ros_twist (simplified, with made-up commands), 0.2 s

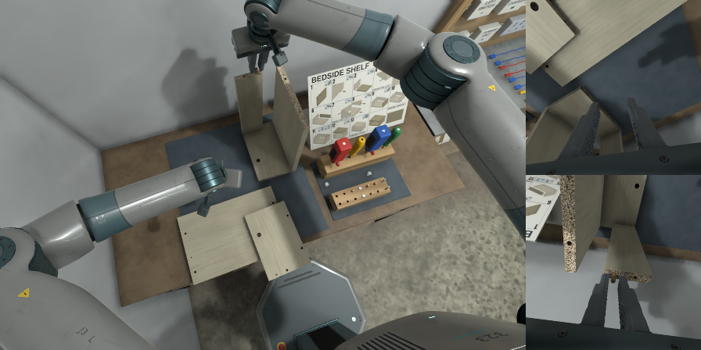R 823 26 1215, 31 0 -95, 0 100 0, 16. L 595 201 1034, 31 -15 -94, 42 91 0, 45. Base. Camera 292 183 1810, 33 -11 -94, -31 -95 0

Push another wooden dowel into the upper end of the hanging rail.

right_twist: {linear: {x: -0.003, y: -0.002, z: 0.026}, angular: {x: 0.00, y: 0.00, z: 0.00}}
right_gripper: {position: 0.016}
left_twist: {linear: {x: 0.000, y: 0.000, z: 0.000}, angular: {x: 0.00, y: 0.00, z: 0.00}}
left_gripper: {position: 0.045}
cmd_vel: {linear: {x: 0.000, y: 0.000}, angular: {z: 0.00}}
